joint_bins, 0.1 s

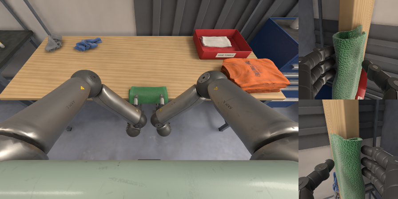R joints 72 0 -141 90 -64 -90 25, 556 -78 805, 95 -1 -31, -31 0 -95, 47, tips 0 -35 145, 23 31 147, 0 31 147, -23 31 147. L joints 72 1 -142 91 -64 -90 26, 554 81 805, 95 0 -32, 32 0 95, 47, tips 0 34 145, 23 -31 147, 0 -31 147, -23 -30 146. Torso joints 781. Base. Head 0 57. Camera 125 0 1494, 54 0 -84, 0 -100 0

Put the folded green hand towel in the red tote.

128 128 128 128 128 128 128 77 128 129 128 128 126 128 128 127 128 128 127 128 128 128 128 128 128 128 128 75 128 127 128 128 129 128 128 130 128 128 129 128 128 128 128 128 128 128
